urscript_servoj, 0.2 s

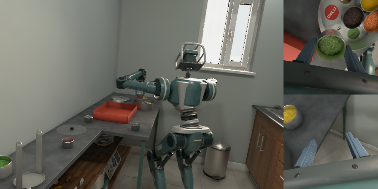R joints 97 46 -92 129 -133 78 80, 495 -122 159, 76 10 -64, 14 -99 1, 64. L joints 89 55 -73 112 -84 106 49, 415 237 136, -1 0 -100, -15 -99 0, 59. Torso joints 247. Base. Camera -1479 960 545, 91 -36 -20, -34 -93 10
servoj([1.7010, 0.8021, -1.5987, 2.2457, -2.3243, 1.3672, 1.3980]) # right
rq_move(107) # right
servoj([1.5493, 0.9526, -1.2707, 1.9505, -1.4723, 1.8432, 0.8593]) # left
rq_move(118) # left
set_torso([0.247])
set_base([0.000, 0.000, 0.0000])

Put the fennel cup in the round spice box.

servoj([1.7065, 0.8026, -1.5990, 2.2453, -2.3178, 1.3658, 1.3968]) # right
servoj([1.6025, 0.8315, -1.3373, 1.9666, -1.4416, 1.7992, 1.2212]) # left
rq_move(136) # left
set_torso([0.245])
set_base([0.000, 0.000, 0.0001])
